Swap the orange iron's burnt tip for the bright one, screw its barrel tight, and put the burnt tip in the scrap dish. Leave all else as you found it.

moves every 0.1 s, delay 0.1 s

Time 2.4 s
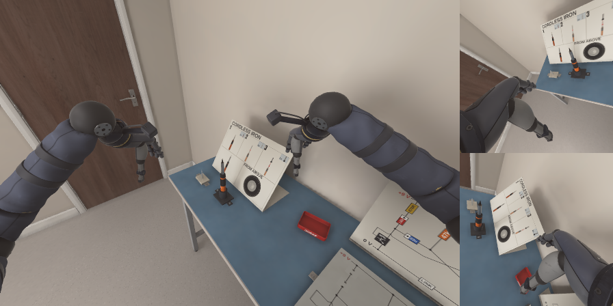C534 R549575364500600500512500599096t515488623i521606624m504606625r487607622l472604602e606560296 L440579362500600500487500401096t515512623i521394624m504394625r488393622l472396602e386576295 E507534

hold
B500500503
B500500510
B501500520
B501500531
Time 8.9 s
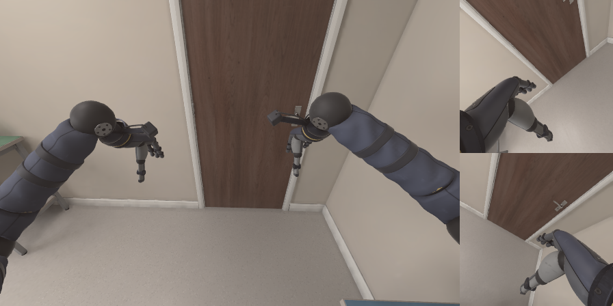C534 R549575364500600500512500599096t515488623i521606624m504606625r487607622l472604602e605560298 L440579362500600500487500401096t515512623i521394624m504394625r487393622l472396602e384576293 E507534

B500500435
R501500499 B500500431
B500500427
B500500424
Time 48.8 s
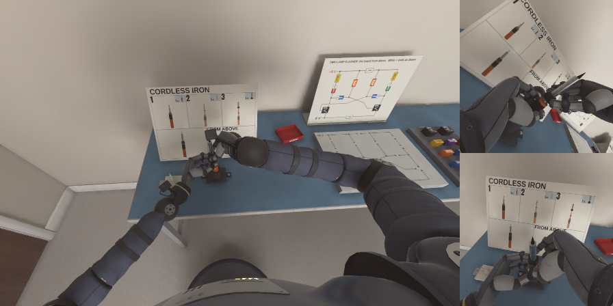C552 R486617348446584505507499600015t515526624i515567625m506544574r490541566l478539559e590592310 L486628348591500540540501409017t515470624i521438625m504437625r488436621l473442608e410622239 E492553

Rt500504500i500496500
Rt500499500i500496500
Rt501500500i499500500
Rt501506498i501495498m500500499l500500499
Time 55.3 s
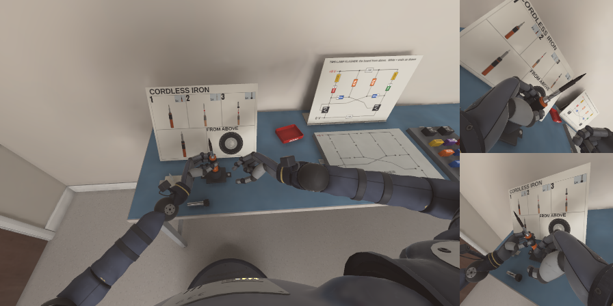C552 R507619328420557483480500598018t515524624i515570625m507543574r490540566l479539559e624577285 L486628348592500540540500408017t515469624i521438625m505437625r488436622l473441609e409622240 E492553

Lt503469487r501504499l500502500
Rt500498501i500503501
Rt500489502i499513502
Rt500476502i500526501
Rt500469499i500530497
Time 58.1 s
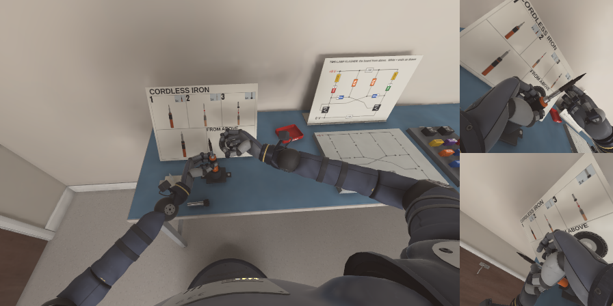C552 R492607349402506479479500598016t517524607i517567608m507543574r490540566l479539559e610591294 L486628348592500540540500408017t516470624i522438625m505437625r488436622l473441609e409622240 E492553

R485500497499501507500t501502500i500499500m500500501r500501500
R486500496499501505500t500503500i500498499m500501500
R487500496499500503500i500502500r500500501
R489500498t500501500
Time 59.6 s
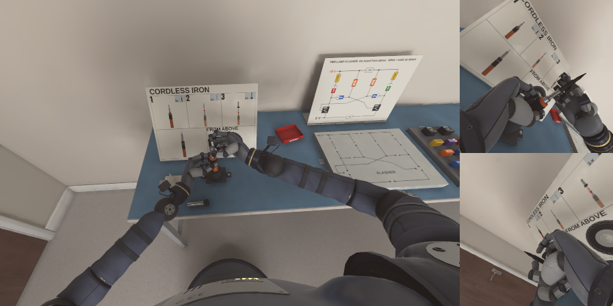C552 R483606347402493479479500598007t517532606i518563607m507544575r490540566l479539559e601601293 L486628348592500540540500408017t516470624i522438625m505437625r488436622l473441609e409622240 E492553

Ri500496500
Rt500501500i500496500
Rt500502500i500495500
Rt500503500i500495500 Lt503469487i498517494m499509497r500505498l501501499
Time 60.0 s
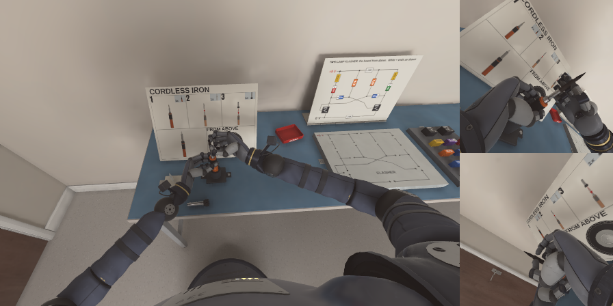C552 R482606348402493479479500598003t517534606i518559608m507544575r490540566l479539559e601601293 L486628348592500540540500408017t516469624i522438625m505437625r488436622l473441609e409622240 E492553

Rt501503500i501495500
Rt501498500i501495500
Rt500499500i500499500
Rt500502498i500499498m500500499r500500499
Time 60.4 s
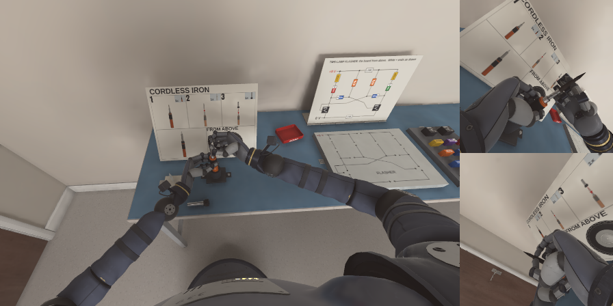C552 R482606348402493479479500598000t518534607i519554608m507544575r490540566l479539559e601601293 L486628348592500540540500408017t515469624i520438625m504437625r488436621l473441608e409622240 E492553

Rt500506497i500497497m500500497r500500497l500500498
Rl501500497
Rt501505498i501495498m500500497r500500497
Rm500500497r500500497l501501497
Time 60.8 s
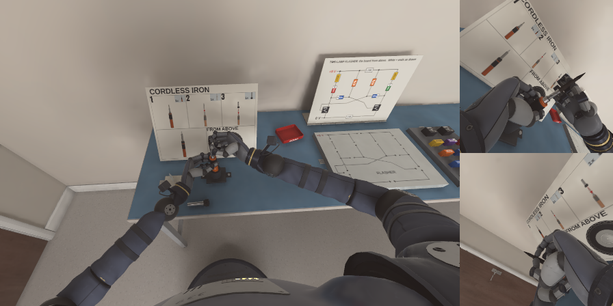C552 R482606348402493479479500598000t517535605i519554607m507544572r490540563l479539557e601601293 L486628348592500540540500408017t515469624i520438625m504437625r488436621l473441608e409622240 E492553

Rm500500497r500500497
Rm500500497r500500497l500500498
Rt500505498m500500497r500500497l500500498 Lm501510496r500504499l500501500
R499495499
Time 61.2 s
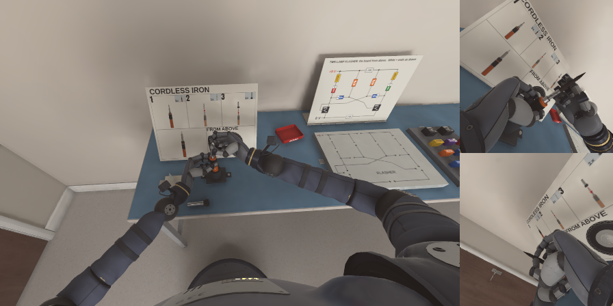C552 R482606347402493479479500598000t518535606i519554607m507544568r490540560l479540555e601601293 L486628348592500540540500408017t515469624i520438625m504437625r488436621l473441608e409622240 E492553

R499487499m500500497r500501497l500501498
R498479499
R498473499501499499500i501495497m500500497l500501498
R500474500502498496500
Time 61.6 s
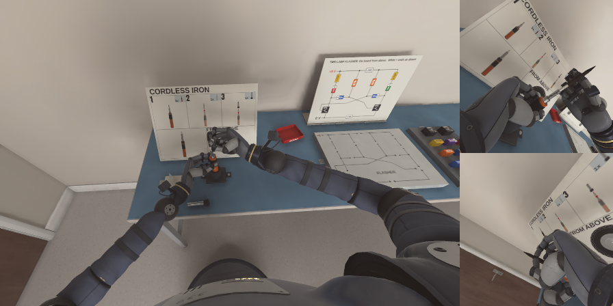C552 R482598347402494479479500598000t518536606i519554608m507544565r490541557l479540552e602598294 L486628348592500540540500408017t515469624i520438625m504437625r488436622l472441609e409622240 E492553

R503479501503496492500m500501498r500501499l500501499
R511489504505496490500
R521500508508496488500
R528508510510495487500r499501499
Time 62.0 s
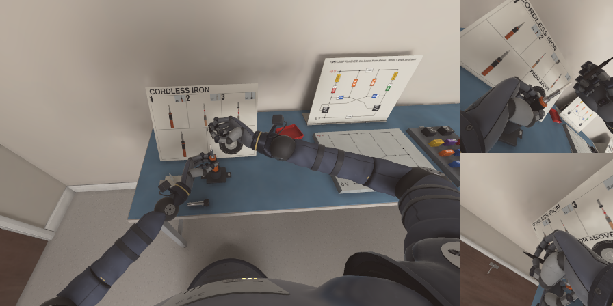C552 R486593349404507474474497597000t518536606i519554608m507545563r490542557l478541551e607587300 L486628348592500540540500408017t515469624i520438625m504437625r488436622l472441609e409622240 E492553

R531509511511495486500
R530510511511496486500e513459504
R530510510511496486500e510465501
R529510511511495486500e507466502
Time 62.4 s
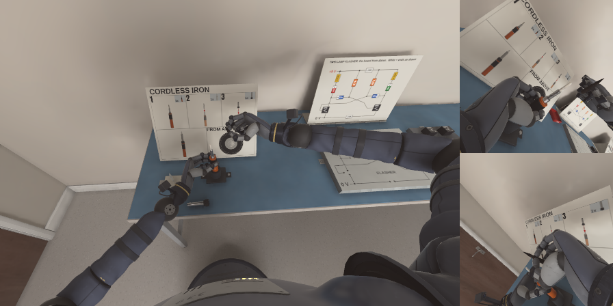C552 R502599354410533471466487593000t518536606i519554608m507545563r490542556l478541551e616563304 L486628348592500540540500408017t515469624i520438625m504437625r488436622l472441609e409621240 E492553

R528509513511495486500e504468503
R526509515511495485500e501475503
R524509517511495486500e499478504
R522509518510496486500e496480506
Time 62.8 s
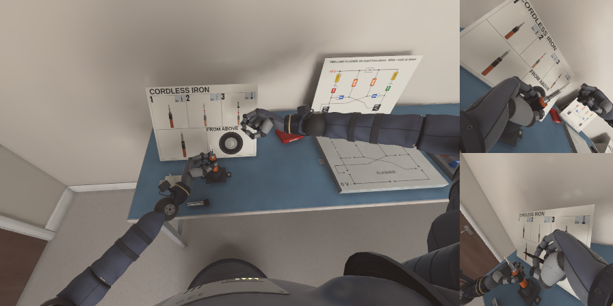C552 R513604360420553472457480588000t518536606i519554608m507545563r490542556l478541551e617554305 L486628348592500540540500408017t515469624i520438625m504437625r488436622l472441609e409622240 E492553

R521509518510496486500
R521509519511495486500 Ll499501500
R522510519511495486500
R522509519511496486500
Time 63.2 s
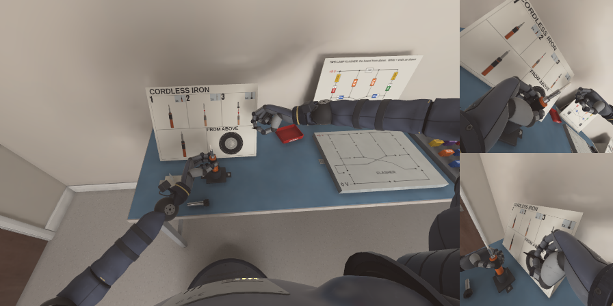C552 R524609369434572477446477581000t518536606i519554608m507545563r490542556l478541551e615546307 L486628348592500540540500408017t515469624i520438625m504437625r488436622l472441609e409622240 E492553

R521509518511496486500
R521509518511496486500
R521510518511496486500
R522510518511495486500
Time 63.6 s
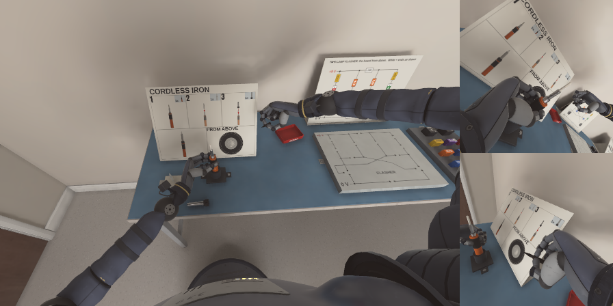C552 R534614377452587487437476574000t518536606i519554608m507545563r490542556l478541551e613542309 L486628348592500540540500408017t515469624i520438625m504437625r488436622l472441609e409622240 E492553

R522510518511495486500
R521510518511496486500
R521510518511496486500
R521511518511496486500e496503504
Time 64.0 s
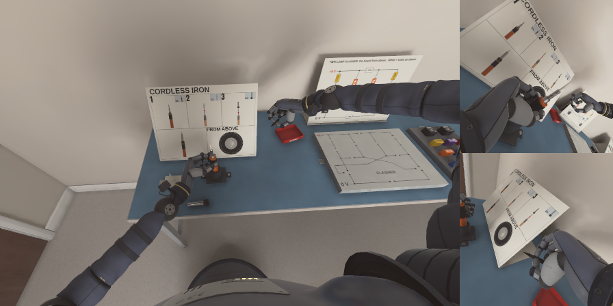C552 R547620387474597501426479564000t518536606i519554608m507545563r490542556l478541551e610540312 L486628348592500540540500408017t515469624i520438625m504437625r488436622l472441609e409622240 E492553

R521511518511496486500e496504504
R522511518511496486500e495503505
R522511518510496486500e494502505
R521511517510496486500
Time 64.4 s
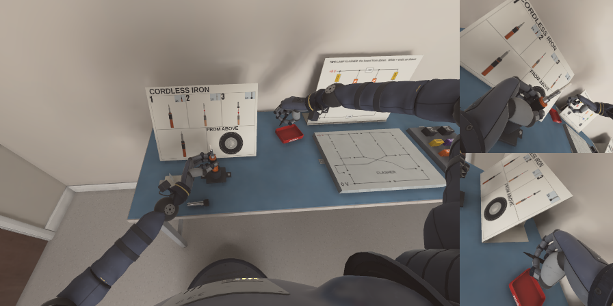C552 R556625395491599514419485557000t518536606i519554608m507545563r490542556l478541551e608542313 L486628348592500540540500408017t515469624i520438625m504437625r488436622l472441609e409622240 E492553

R521511518511496486500
R522511518511496486500
R522511518511496486500
R519517515510496488500
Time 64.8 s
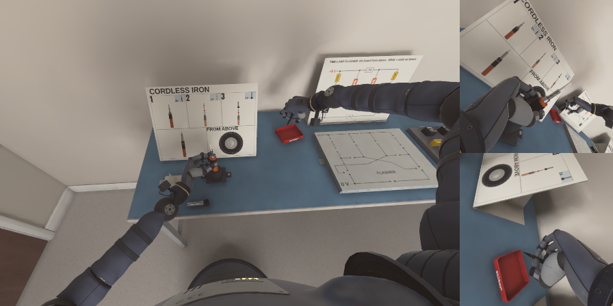C552 R568630405512594531413495549000t518536606i519554608m507545563r490542556l478541551e605545316 L486628348592500540540500408017t515469624i520438625m504437625r488436622l472441609e409622240 E492553

R514528511508497491500 Lt502469487l500501500
R509530506505498494500
R503524502
R499514500
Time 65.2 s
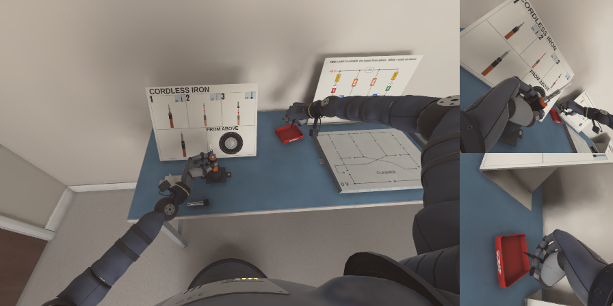C552 R573641409520590539411500546000t518536606i519554608m507545563r490542556l478541551e604553317 L486628348592500540540500408017t515469624i520438625m504437625r488436622l472441609e409622240 E492553

R498506499
R498501499
hold
hold
hold
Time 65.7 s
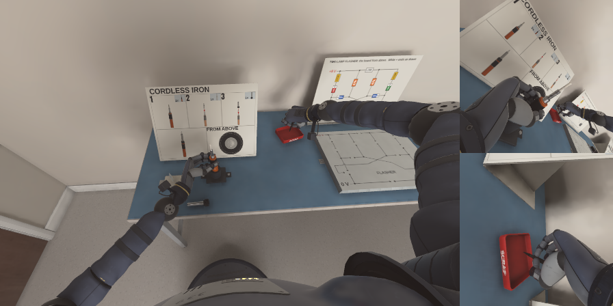C552 R573644409520590539411499546000t518536606i519554608m507545563r490542556l478541551e603556317 L486628348592500540540500408017t515469624i520438625m504437625r487436622l472441609e410622240 E492553

hold
hold
Rt501504499i501494496r500501500
hold
R500498500
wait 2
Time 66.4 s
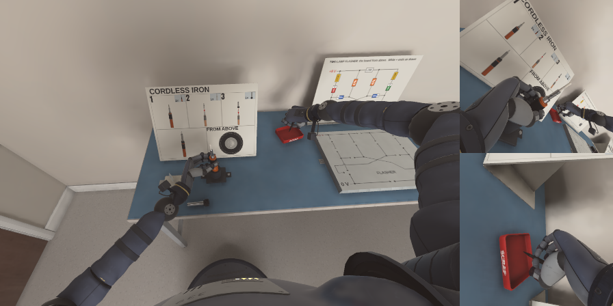C552 R573644409520590539411499546000t518535606i519554607m507545563r490543556l478541551e603556317 L486628348592500540540500408017t515469624i520438625m504437625r487436622l472441609e410622240 E492553

hold
R498500498499498500500
R498500496497495501500
R498501493495491502500
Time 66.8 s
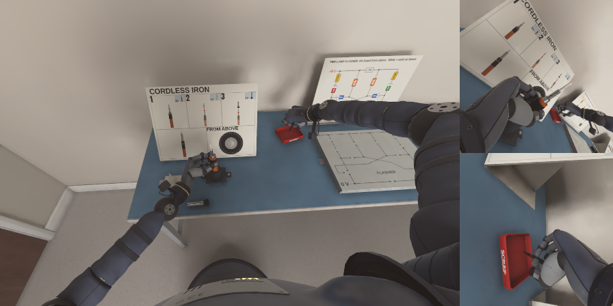C552 R573644408519591538410500544000t518535606i519554607m507545563r490543556l478541551e603557317 L486628348592500540540500408017t515469624i520438625m504437625r487436622l472441609e410622240 E492553

R498503492494489502500
R498508494495492502500
R497513496497495501500
R498516498
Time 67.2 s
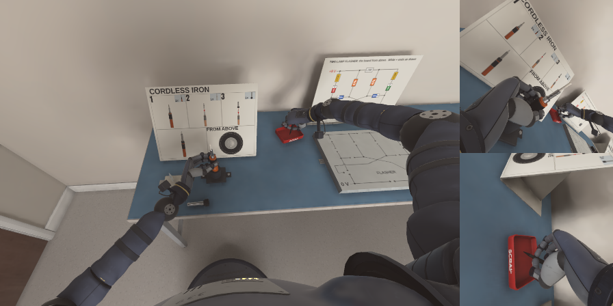C552 R572647406511594533405500533000t518535606i519554607m507545563r490543556l478541551e602561317 L486628348592500540540500408017t515469624i520438625m504437625r487436622l472441609e409622240 E492553

R499514499
R499508499
R498502499500500500500
hold
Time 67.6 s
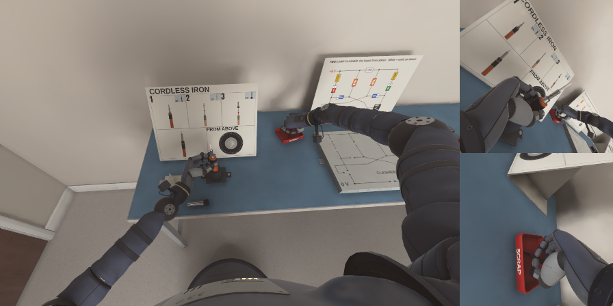C552 R572652405511594533405500531000t518535606i519554607m507545563r490543556l478541551e599566317 L486628348592500540540500408017t515469624i520438625m504437625r487436622l472441609e410622240 E492553

hold
R499498500499500500500t500502499i501497498 L497500498t501484495i501509497m500505498r500502499l500501500
R499498500498500501500t501500500i500499500 L498500499t499500500i500501500m500501500r500501500l500500501
Rt500498500i500502500 L499500499500500499500t500501500i500498500m500498500r500498500l500498500
R500500499500500500500t500497501i499503500 Lt500502500i499497500m500497500r500497500l500497500
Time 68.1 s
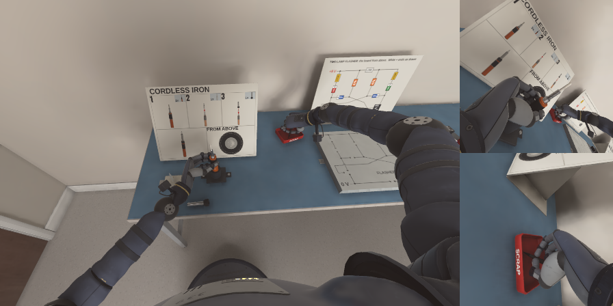C552 R572652406510594531405500531000t518535606i519554608m507545563r490543556l478541551e598566318 L486628348591500540540500409018t515470625i521438625m504437625r487436622l472441609e411622239 E492553

R500500499501500499500t500496500i500504500 Lt500502500i499496500m500496500r500496500l499496499
R501499499502500499500t499492500i498510500m500499503r500499502l500499501 L498499499t500507500i500493500m500493500r500492500l500491500
R501491500t499495500i499509500m500499506r500497504l500499503 L494497497t500516499i501485500m500485500r500485500l500483501
R499482500i499507500r500498507l501497504 L487494495t501518500i501483500m500483500r500484500l500479501
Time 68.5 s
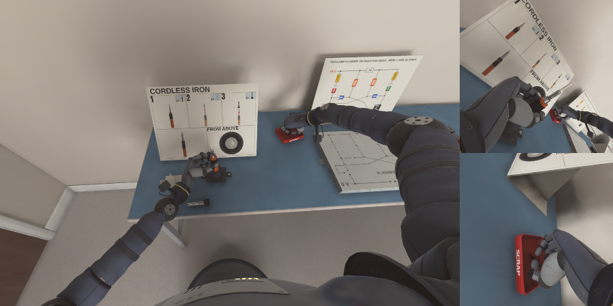C552 R573651405511594533405500531009t518529606i518561608m507545564r490542557l478541551e600565317 L485628348591499540540500409030t514476625i520431626m504430626r487429622l472433609e409621239 E492553

R498469498499501501500m499500506r500500504l501499505 L479488491t500513500m500488500l500484500
R497462495497502503500m499500505r500500503 L473481488t500506500l501491499
R492467489494503507500m500500505r500500502l500500503 L473475487t500501500
R487480483492505511500m500500502r500500502 L476473489
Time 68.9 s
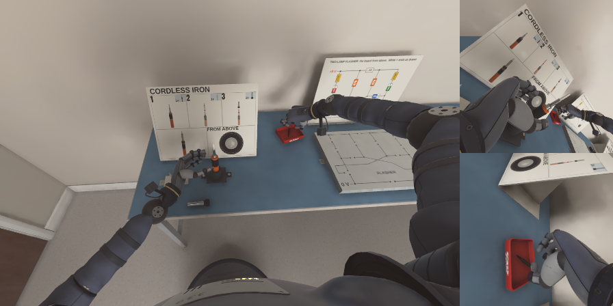C552 R572640405509595531405498533012t517527607i518566608m506544571r490541562l479539556e604557316 L477623344591499540540500409060t515491625i520416626m504416626r487415622l472415610e404619234 E492553

R485488480490506513500m500500502r500500502l500500502 L482478492
R485491480489506513500r500500502 L489485495i501500500
R484492481490506513500 L495492498
R484492480490507513500l501500501
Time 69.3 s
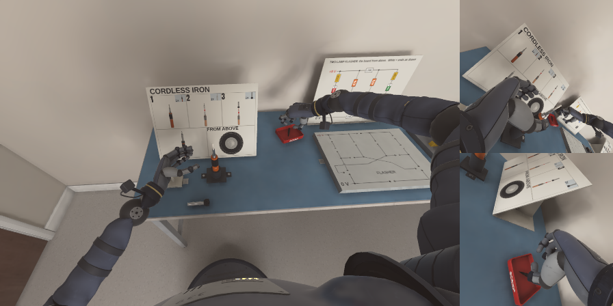C552 R565633396494598517410487541012t517527607i518566608m506544574r490541565l478539559e609553313 L469614341591499540540500409060t515491625i521416626m504416626r487415622l473413609e405619225 E492553

R484492479490507513500
R485492480490506513500
R485493480490506514500
R485493480490506513500
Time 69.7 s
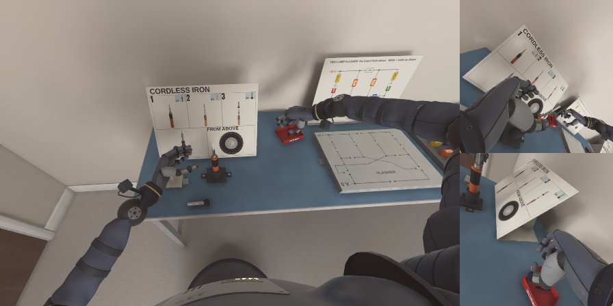C552 R557630387476597504418478553012t517527607i518566608m506544574r490541566l479539560e614552309 L469613341592499540540500408060t515491625i521416626m504416626r487415622l473413609e405619225 E492553

R486493481490506512500
R486494482491505512500
R490496486493504509500
R493497491496503506500
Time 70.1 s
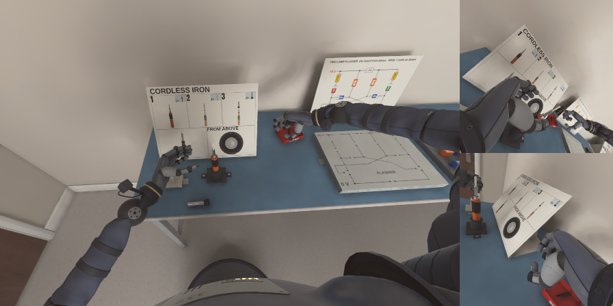C552 R550626378458591494428471563012t517527607i518566608m506544574r490541566l479539560e618554304 L469613341591499540540500408060t515491625i521416626m504416626r487415622l473413609e405619225 E492553

R496498496498501503500
R499500498499500501500
hold
R500500500
